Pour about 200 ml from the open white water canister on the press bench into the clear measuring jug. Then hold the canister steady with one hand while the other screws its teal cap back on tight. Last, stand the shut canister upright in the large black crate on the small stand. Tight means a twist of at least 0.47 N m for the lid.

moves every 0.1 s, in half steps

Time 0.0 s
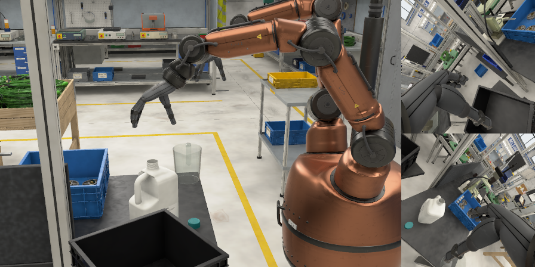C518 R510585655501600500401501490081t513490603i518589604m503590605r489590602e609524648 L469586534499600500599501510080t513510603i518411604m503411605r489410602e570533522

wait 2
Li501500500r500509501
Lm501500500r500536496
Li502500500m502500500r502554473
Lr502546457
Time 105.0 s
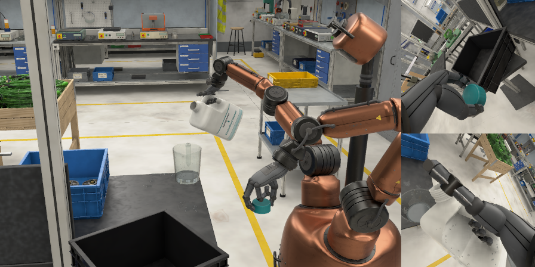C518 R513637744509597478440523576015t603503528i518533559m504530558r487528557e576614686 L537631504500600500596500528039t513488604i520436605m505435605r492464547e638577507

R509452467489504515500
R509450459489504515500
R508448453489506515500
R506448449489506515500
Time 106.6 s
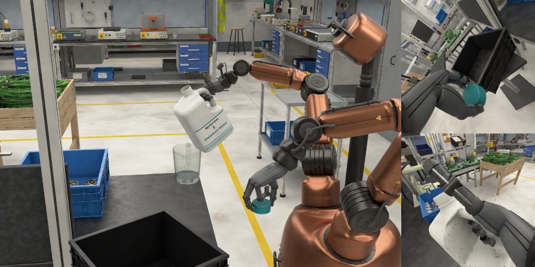C518 R501616691451564440436521574016t603503528i517535562m505530559r486526552e614601684 L537631504500600500596500528039t513488604i520436605m505435605r492464547e638577507

R479486411492504521500
R481490411491502519500
R481492409491502519500
R480494407493502519500
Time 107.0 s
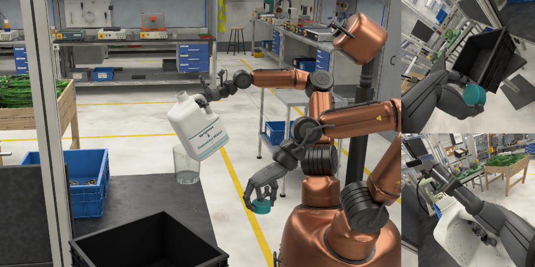C518 R494617670440548436435517574016t603503528i517535563m505530559r486526550e617597680 L537631504500600500596500528039t513488604i520436605m505435605r492464547e638577507

R480496407493502519500
R480496405493500519500
R483500409493498517500
R487504413495498516500
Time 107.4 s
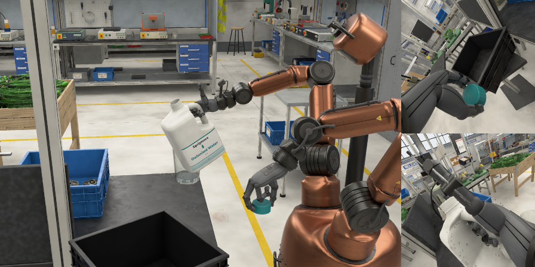C518 R490619650434535433433513573017t603503528i517535564m504531558r486526548e613584667 L537631504500600500596500528039t513488604i520436605m505435605r492464547e638577507

R491512416495496514500
R497522420495492512500
R506528427495488512500
R513534435495486512500
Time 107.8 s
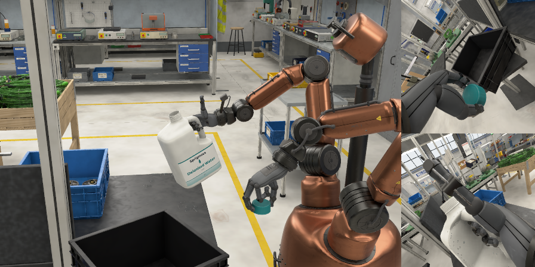C518 R489627634435525428428511568017t603503528i517535564m504531558r486525548e605577655 L537631504500600500596500528039t513488604i520436605m505435605r492464547e638577507

R515538439497484510500
R515542441497484510500
R515542443497484508500
R514538447499486508500
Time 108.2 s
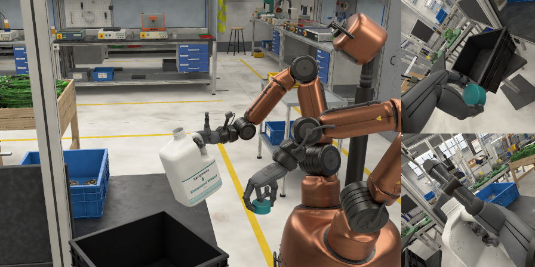C518 R492637621443517420420508559017t603503528i517535564m504531558r486525547e594575649 L537631504500600500596500528039t513488604i520436605m505435605r492464547e638577507

R513528457498488506500
R511520467498492506500
R508508479500494504500
R505500488
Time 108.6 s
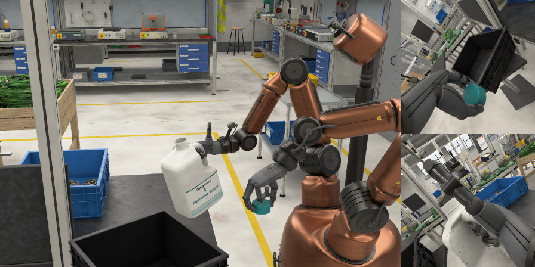C518 R494643614447514417416506554017t603503528i517535564m504531558r486525547e584575643 L537631504500600500596500528039t513488604i520436605m505435605r492464547e638577507

R504494496502498502500
Lm500518493
hold
hold
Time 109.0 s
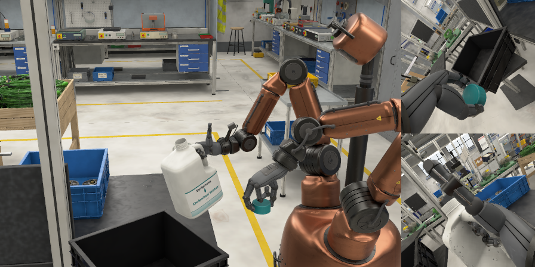C518 R494643614447514416416506554017t603503528i517535565m505531558r486525547e583576643 L537631504500600500596500528039t513488604i520436605m505436605r492464547e638577507

hold
hold
R502488500 L504496500
R502484500e506492505 L504492498e500492500
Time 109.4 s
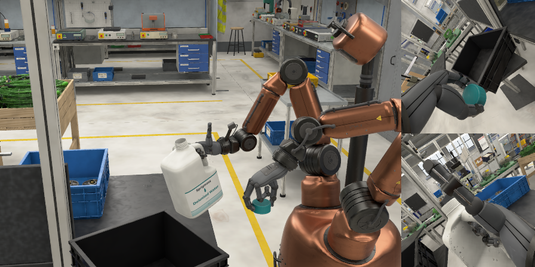C518 R494643614447514416416506554017t603503528i517535565m505531558r486525547e583576643 L537630504500600500596500528039t513488604i520436605m505436605r492464547e638577507

R504476500e504484504 L504484498e500484500
R504470500e504476504 L502476500e500476500
R504462500e506470503 L502470500e500470500
R502454500e506462503 L504462500e500464500
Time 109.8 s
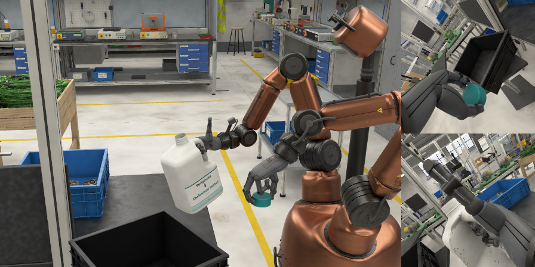C518 R494637614447513416416506554017t603503528i517535565m505531558r486525547e583571643 L537625504500600500596500528039t513488604i520436605m505436605r492464547e638572507

R504448500e508458503 L504456498e500458500
R504444500e513456507 L504450498e500458500
R504436500e521456510 L504444500e500458500
R502438500e519456510 L504446500e500458500
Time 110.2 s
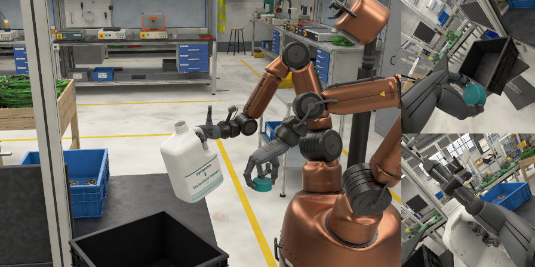C518 R494626614447513416416506554017t603503528i517535565m505531558r486525547e585561644 L537614504500600500596500528039t513488604i520436605m505436605r492464547e638563507

R504446500e508458505 L504454500e500458500
R504454500e504458504 L502460500e500458500
R502452500e504458504 L502458500e500458500
R502448500e506458503 L504456500e500458500
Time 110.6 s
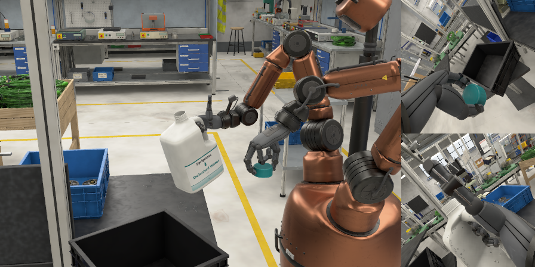C518 R494617614447514416416506554017t603503528i517535565m505531558r486525547e585552644 L537605504500600500596500528039t513488604i520436605m505436605r492464547e638554507

R504446500e508456505 L504454498e500458502
R504450500e504458504 L504458498e500456502
R504450500e506456503 L504456500e500456500
R504448500e508456505 L504454500e500456500
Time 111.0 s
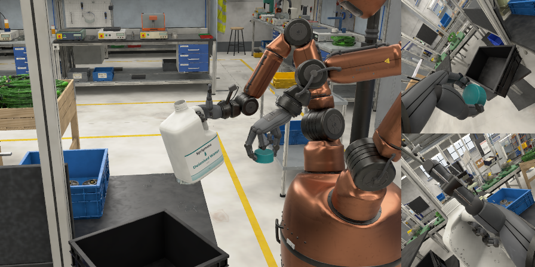C518 R494609614447514416416506554017t603503528i517535565m505531558r486525547e585543644 L537597504500600500596500527039t513488604i520436605m505436605r492464547e638544507

R504448500e506456503 L504456498e500456500
R504448500e506456503 L504456498e500456500
R504446500e508456505 L504454500e500456500
R504444500e510456505 L504452500e500456500
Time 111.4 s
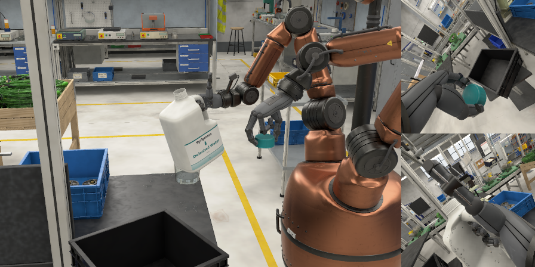C518 R494598614447514416416506554017t603503528i517535565m505531558r486525547e585533644 L537586504500600500596500528039t513488604i520436605m505436605r492464547e638535507

R504448500e506456503 L504454500e500456500
R502448500e504456504 L504454498e500456500
R502448500e506456505 L502454498e500456500
R504446500e508456505 L504454500e500456500
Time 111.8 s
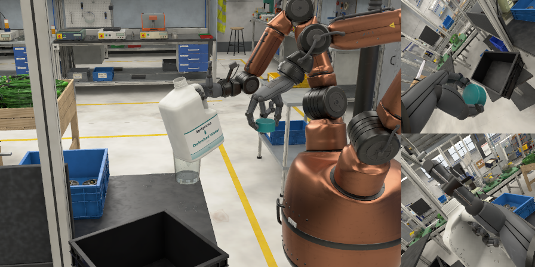C518 R494590614447514416416506554017t603503528i517535565m505531558r486525547e585524644 L537577504500600500596500528039t513488604i520436605m505436605r492464547e638525507

R504446500e506456503 L504454500e500456500
R504448500e506456503 L504456500e500456500
R504448500e508456505 L504454498e500456500
R504448500e506456503 L504456498e500456500
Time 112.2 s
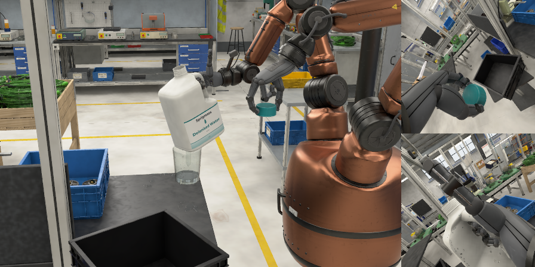C518 R494579614447514416416506554017t603503528i517535565m504531558r486525547e585514644 L537566504500600500596500528039t513488604i520436605m505436605r492464547e638515507

R504446500e508456503 L504454500e500456500
R504448500e508456503 L504454500e500456502
R504448500e508458505 L504454500e500458502
R504450498e506458505 L504458498e500458500
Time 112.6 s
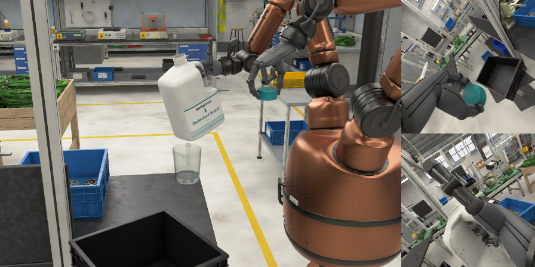C518 R494571614447514416416506554017t603503528i517535565m504531558r486525547e585504644 L537558504500600500596500528039t513488604i520436605m505436605r492464547e638506507

R504450500e506458505 L504458498e500458500
R504452500e504458502 L504458498e500458500
R504456500e498458500 L504464500e500458500
R504464500e494462498 L504472500e498460500
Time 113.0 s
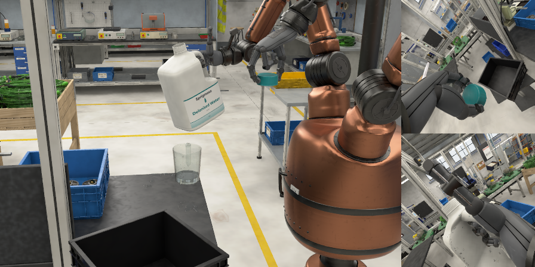C518 R494561614447513416416506554017t603503528i517535565m504531558r486525547e584495643 L537549504500600500596500527039t513488604i520436605m505436605r492464547e638497507

R504472500e492476497 L504480500e500474500
R504480500e500490500 L504488498t501467491m500517494e500490500
Re504498504 Le500498500
hold
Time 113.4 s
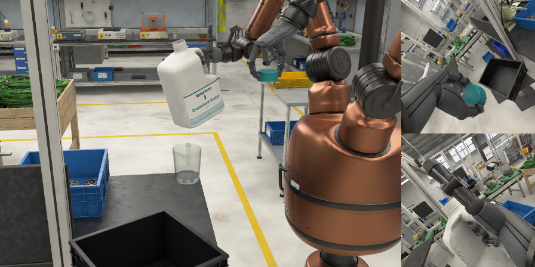C518 R494560614447513416416506554017t603503528i517535565m504531558r486525547e583492642 L537547504500600500596500528040t512488604i520436605m505436605r492464547e638493507

hold
R504490500 Lt503466490
hold
R504492498 L504498500
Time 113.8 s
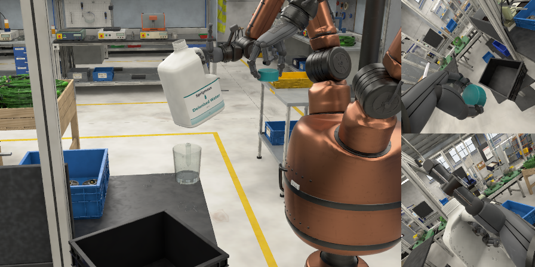C518 R494559614447514416416506554017t603503528i517535565m504531558r486525547e583492643 L537547504500600500596500528040t511488604i520436605m505436605r492464547e638493507

R506494496502498502500 L502498502500498500500
R507498493502496502500 L503498508500494500500
R511506489500492502500 L501498516500488500500
R517514483498486504500 L500498526500482500500
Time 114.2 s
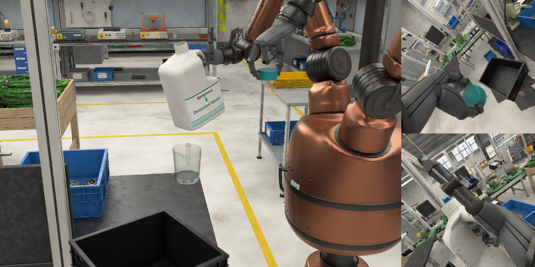C518 R495561613449513415414505551017t603503528i517535565m504531558r486525547e581492641 L537547506500600500595500532040t511488604i520436605m505436605r492464547e637492508

R520522474497480506500e451520488 L497498536500476500500
R523528468495476506500e439526487 L494498547500470500500t505466490
R527532466493472507500e433534485 L492498553500466500500
R531534463493470509500e430542484 L492500555500464500500
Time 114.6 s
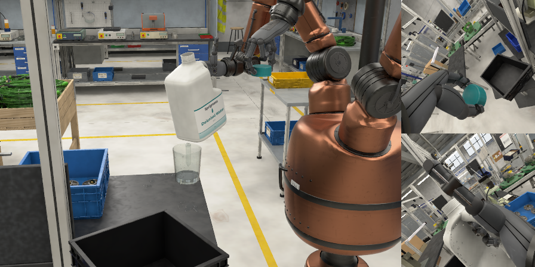C518 R500570606467505406406503533017t603503528i517535565m505531558r486525547e567497638 L534547517501600500584499554040t513488605i520436605m505436605r492464547e632490511

R533534461493470509500e433546485 L492500555500464502500
R533532463493472509500e437550489 L493502559500464502500
R537532465493470507500 L493508567500464500500
R541534467493470507500 L492514575500466500500
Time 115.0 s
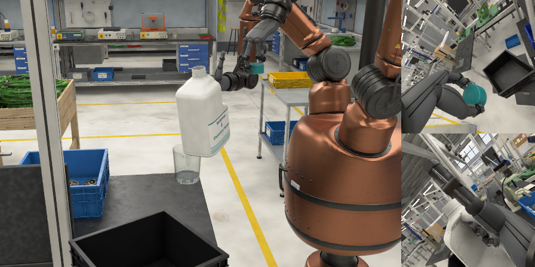C518 R507578598485499401401500515017t603503528i517535565m505531558r486525546e553507635 L532548529500600500570500572040t513488605i520436605m505436605r492464547e618488510

R546532468492470505500 L491522581500466500500
R550534470492470505500 L489528587500468500500
R552534470492470505500e459558509 L489532591500468502500
R552534470492470505500e468558527 L490534595500468502500
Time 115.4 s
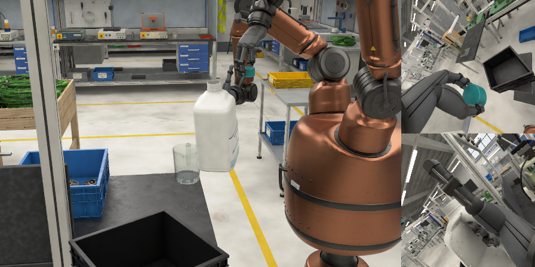C518 R519588591510493401400498490017t603503528i517535565m505531558r486525546e542518635 L529555549500600500548500588040t514488605i520436605m505436605r492464547e593490513

R552530474492472505500e474554526 L490534597500468500500t502465490
R548526476492474505500e475552512 L492536597500468500500
R538518479494478502500e483542511 L491534591500470502500
R529512484496484502500e489532517 L492530579500474500500e442536579
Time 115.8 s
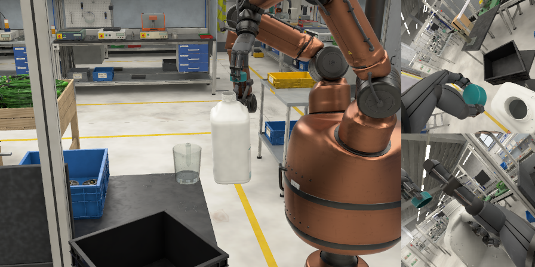C518 R528595586527488404404496473017t603503528i517535565m505531557r486525546e536528639 L526563570500600500527500596040t513488605i520436605m505436605r492464547e571498527

R519504490498490502500e495522512 L495524563500480500500e470526571
R513498493 L498516548500484502500e485514557
L500508530500490502500e495506539
R504490498498500502500 L501504514e500502522
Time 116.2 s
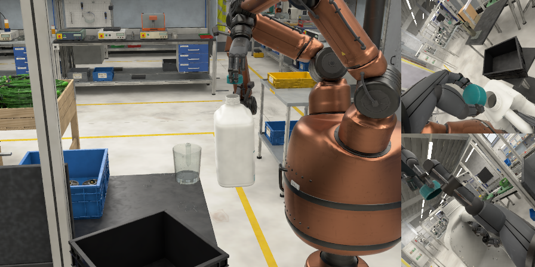C518 R530596585530488405405496470017t603503528i517535565m505531557r486525546e536530640 L525566579500600500516501599040t513488605i520436605m505436605r492464547e566501540

R504492498496500504500 L502502504
hold
R502492500496500502500
R502490500496500502500 L504498500500498500500
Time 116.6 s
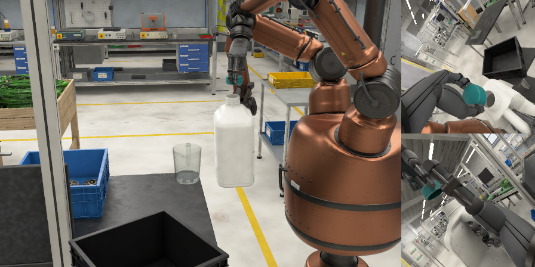C518 R529596585530488405405495470017t603503528i517535565m505531557r486525546e536531640 L525567579500600500517500599040t513488605i520436605m505436605r492464547e567501541

hold
hold
hold
hold
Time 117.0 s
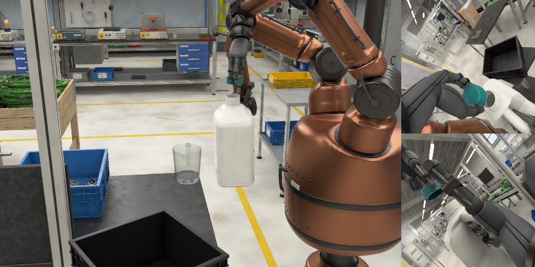C518 R529596585530487406405495470017t603503528i517535565m505531557r486525546e536531640 L525567579500600500516500599040t513488605i520436605m505436605r492464547e566501541

hold
R504492500496500502500 L506496500
Lt501466490m500516495
hold
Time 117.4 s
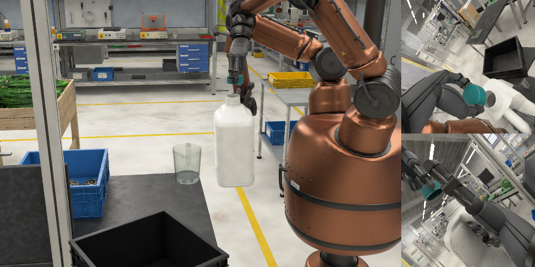C518 R530596585530487406405494470017t603503528i517535565m505531557r486525546e535532640 L525566579500600500516500599040t513488605i520436605m505436605r492464547e567501541

hold
L500508498504500498500
L496520498506500496500
L496528496505500494500
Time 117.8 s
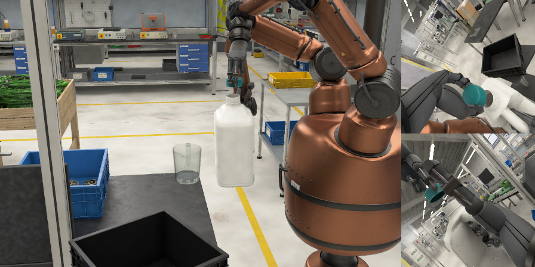C518 R530596585530487406405494470017t603503528i517535565m505531557r486525546e535532640 L525568579502600502516498599040t512488605i520436605m505436605r492464547e566502540

L496530498505500494500
L498526500
L502520500
L504512500
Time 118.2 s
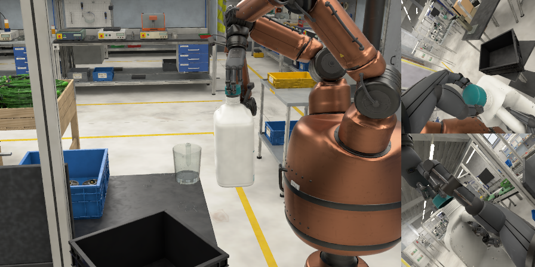C518 R529596585530487406405495470017t603503528i517535565m505531557r486525546e535532640 L524574579505600504516495599040t512488605i520436605m505436605r492464547e564504540

L504506500
L504502500t504466490
hold
hold
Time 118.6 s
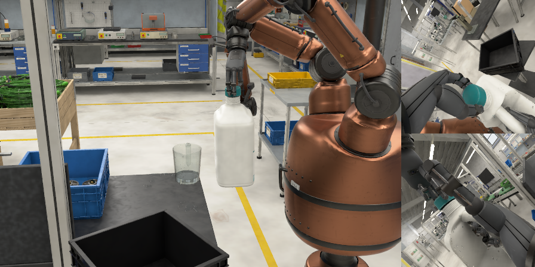C518 R530596585530487406405495470017t603503528i517535565m505531557r486525546e535532640 L524575579505600504516495599040t512488605i520436605m505436605r492464547e563504540

hold
L504500500
L504504500
L504508500
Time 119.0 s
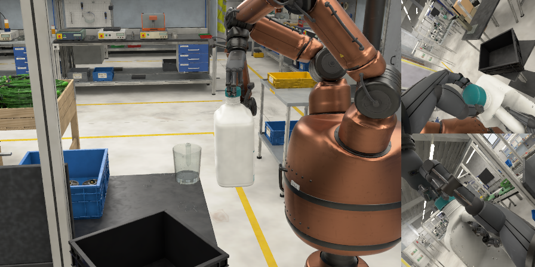C518 R530596585530487406405494470017t603503528i517535565m505531557r486525546e535532640 L524576579505600504516495599040t512488605i520436605m505436605r492464547e563504540

L504508500
L504508500
L504508500
L504508500502500500500
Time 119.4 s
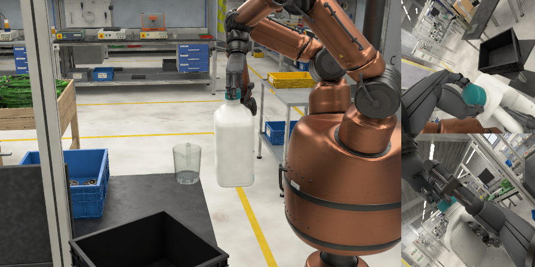C518 R530596585530487406405494470017t603503528i517535565m505531557r486525546e535532640 L524578579505600504516495599040t512488605i520436605m505436605r492464547e563504541

L504506502
L504506502
L504508500
L504508500
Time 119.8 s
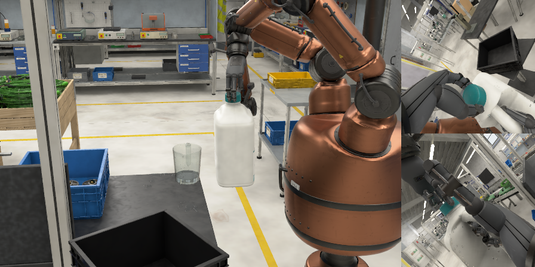C518 R530596585530487406405494470017t603503528i517535565m505530557r486525546e535532640 L524580579505600505516494599040t513488605i520436605m505436605r492464547e562505541

L504508500
hold
L504504500
R504492498 L504498500
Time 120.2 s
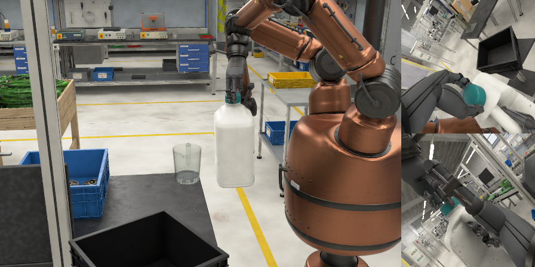C518 R530596585530487406405495470017t603503528i518535565m505530557r486525546e535532640 L524581579505600506516494599040t512488605i520436605m505436605r492464547e562505541

hold
hold
hold
hold
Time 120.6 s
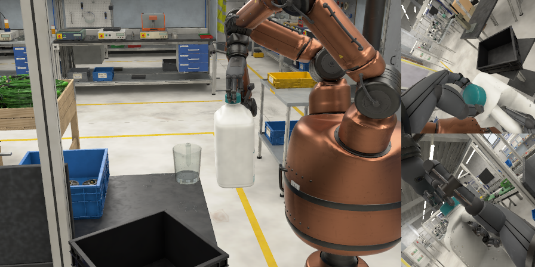C518 R530597585530487406405494470017t603503528i517535565m505530557r486525546e535532640 L524581579505600506516494599040t512488605i520436605m505436605r492464547e562505541

hold
L502498502500518500500
L502498502500536502500
L504498502502554504500
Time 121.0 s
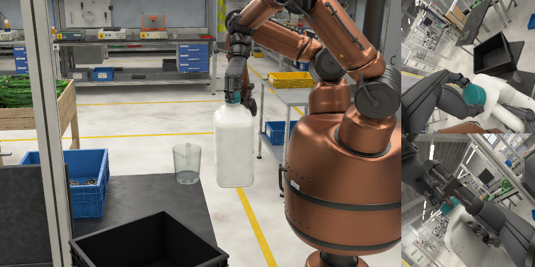C518 R529597585530486406405494470017t603503528i517535565m504531557r486525546e535532640 L524580580505600505533494594040t513488605i520436605m505436605r492464547e563504539

L504500502504568504500
L504500502504580504500
L502500502504586506500e530480447
L502498504504588506500
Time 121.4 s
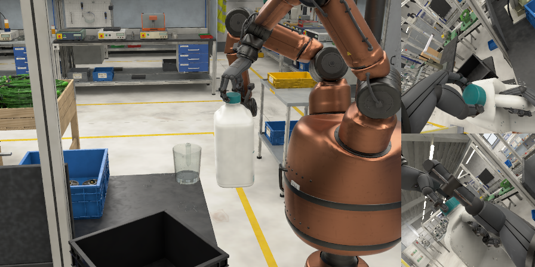C518 R530597586530486406405494471017t603503528i517535565m504531557r486525546e535532640 L524581580505600505575493566040t513488605i520436605m505436605r492464547e569499530

L504500504504588506500
L504500504504588506500
L506500503504588504500
R504490498 L506498505506588503500
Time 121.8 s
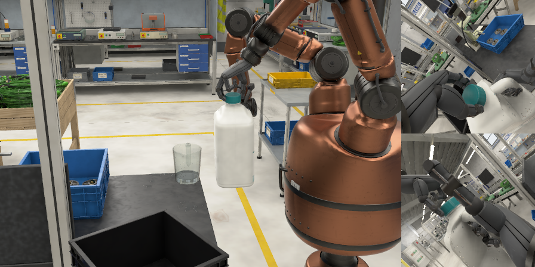C518 R530597586530486406405494471017t603503528i517535565m504530557r486525546e535532641 L524581580504600505600495506040t512488605i520436605m505436605r492464547e578496518

L506500505506588503500
L506500503504584504500e506512447
L506500503504578504500
L504500504506574503500e471544434
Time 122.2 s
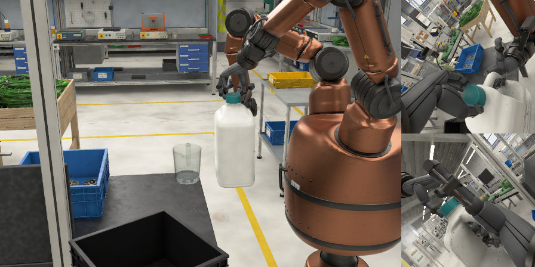C518 R530597586530486406405494470016t603503528i517535565m504530557r486525546e535532641 L524581581504600505581499442040t512488605i519436605m505436605r492464547e580498507

L504500506506574503500
L506500503506576503500
L506500503506582503500t505466490i499516497e419628414
L506498503506588503500
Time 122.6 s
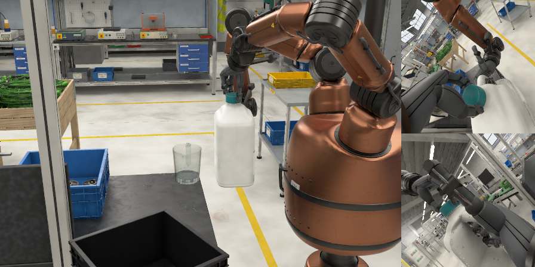C518 R530597586530487406405494471016t603503528i517534565m504530557r486525546e535532641 L525581581504600505544503410040t512489605i520437605m505436605r492464547e568517490

L506498502506590503500
L508500503506592503500
L510500503506592503500
L510500503504592504500e437582545
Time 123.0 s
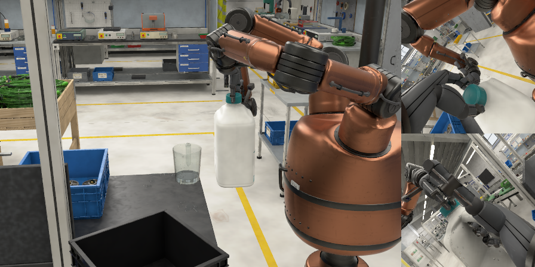C518 R530596586530487406405494470016t603503528i517534565m504530557r486525546e535532641 L525581580504600506472507404039t514489605i520437606m505436605r492464547e553542487

L510500503504592504500e441562563
L508500501504588502500e449546568
L508498499504576502500e461530563
L508498499502560502500e472518552
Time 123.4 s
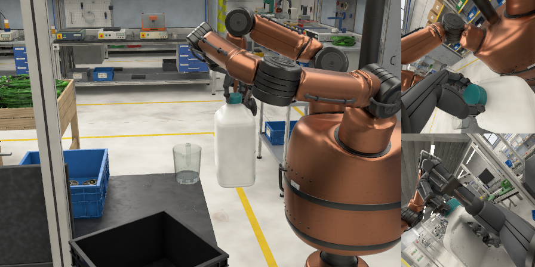C518 R530596585530487406405494470016t603503528i517534565m505530557r486525546e535532640 L525581580504600507423508436039t515489605i520436606m505437605r492464547e542552500

L508498501500532500500
L508498501500512498500
Lt500466490
hold
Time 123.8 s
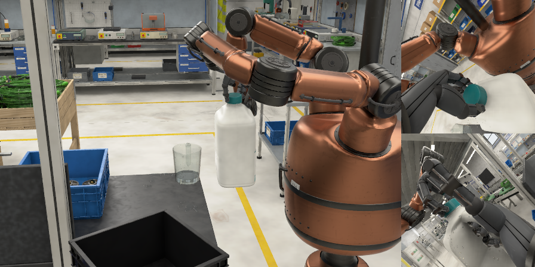C518 R530596585530487406405494470016t603503528i517534565m505530557r486525546e535532640 L525581580504600507418507443039t515489605i520436606m505437605r492464547e541553503

L508500501500504498500
L508500501500516498500
L506498502500526500500
L506498502500530500500
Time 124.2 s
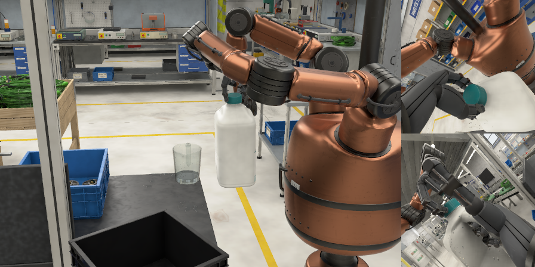C518 R530596585530487406405494470016t603503528i517534565m505530557r486525546e535532640 L525581580504600507413507452039t514489605i520436606m505436605r492464547e540553506

L508500501500530500500
L508500501500530500500
L506500500500532500500e492490531
L506498500498532500500e498478526
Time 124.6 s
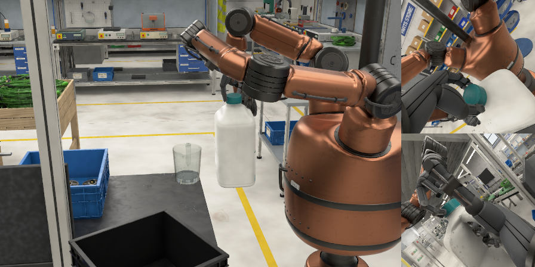C518 R530597585530487406405494470016t603503528i517535565m505530557r486525546e535532640 L525581580504600507403506474039t515489605i520436606m505437605r492464547e538552511

L506498502498532500500e498474528
L506498502500532500500e498474528
L506500500500532500500t498466490i498516496e500474526
L506500498500532500500e502474524
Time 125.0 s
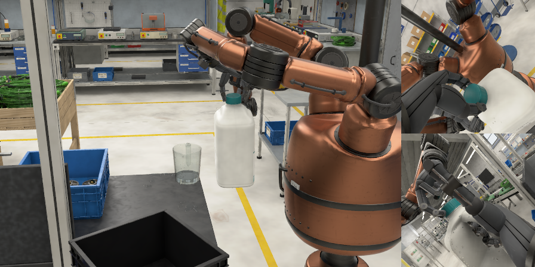C518 R530596585530487405405494471017t603503528i517535565m505531558r486525546e535532640 L525581580504600507400504496039t518489605i520437605m505437605r492464547e538547516

L508498497500528500500t494465489m500514495
L508498499498522500500e501484518
L506498500498516500500e501486516
L506498500498514498500t492465489i499515496
